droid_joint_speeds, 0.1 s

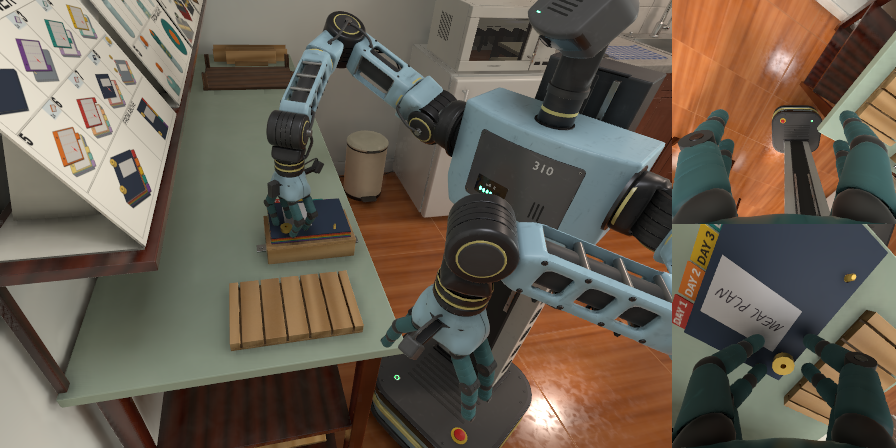R joints -21 118 14 119 -70 70 119, 401 -333 892, 0 1 -100, -8 100 1, 39, tips 19 -28 131, 19 28 131, -19 28 131, -19 -28 131. L joints 99 30 -82 87 -83 103 -32, 500 114 982, 0 0 -100, 0 -100 0, 112, tips 19 66 131, 19 -66 131, -19 -66 131, -19 66 131. Torso joints 603. Base. Camera 816 231 1449, -55 -56 -62, -74 67 6

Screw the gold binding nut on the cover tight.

[-0.20, -0.10, 0.24, -0.11, -0.08, 0.14, -2.13, 0.65, 0.000, 0.000, 0.000, 0.000, 0.000, 0.000, 0.000, 0.000, 0.000, 0.000, 0.000, 0.000, 0.00, 0.00, 0.00, 0.00, 0.00, 0.00, 0.00, 0.00, 0.000, 0.000, 0.000, 0.000, 0.000, 0.000, 0.000, 0.000, 0.000, 0.000, 0.000, 0.000, 0.000, 0.000, 0.000, 0.00]
